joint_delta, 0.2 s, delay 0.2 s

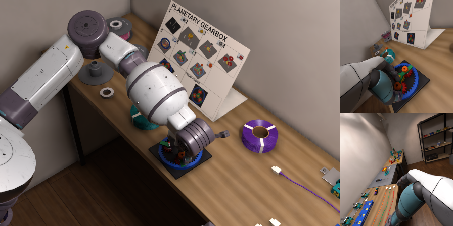R joints 20 104 34 138 -127 90 -27, 647 -414 273, 77 14 -62, 16 -99 -2, 119, tips 21 -14 152, 30 130 154, 6 130 155. L joints 149 28 -115 107 96 -107 163, 694 136 56, 1 -1 -100, 3 -100 1, 31, tips 21 -32 153, 34 -84 155, 9 -83 154. Torso joints 292. Base. Camera 318 -625 1143, 27 63 -72, 92 -39 0

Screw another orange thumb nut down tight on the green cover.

R500499500499499498499500t500500500m500500500 L497495500490513493512499t500498500i500501500 B500500500
